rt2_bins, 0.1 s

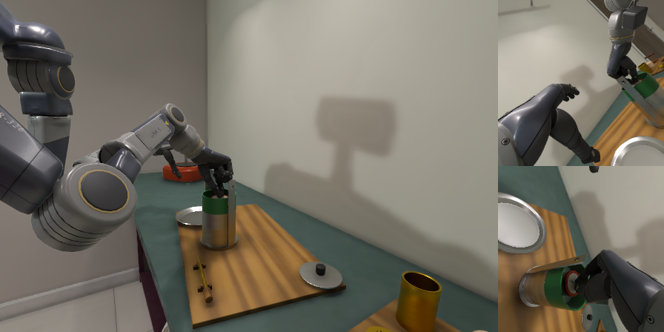R 508 138 163, 29 -24 -93, 72 69 5, 0, tips 14 40 124, 17 50 125, 6 44 68, -10 41 60, -21 40 55. L 429 336 212, 70 -23 -68, -60 33 -73, 96, tips 15 18 119, 21 -112 120, 4 -113 122, -13 -113 118, -28 -110 98. Base. Camera 427 -509 360, 24 95 -18, 97 -24 2

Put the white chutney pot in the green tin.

0 128 128 134 128 128 128 254 128 128 128 128 128 128 128 128 127 128 129 127 127 128 127 128 128 128 128 128 128 0 128 128 128 128 128 128 128 128 128 128 128 128 128 128 128 128 128 128
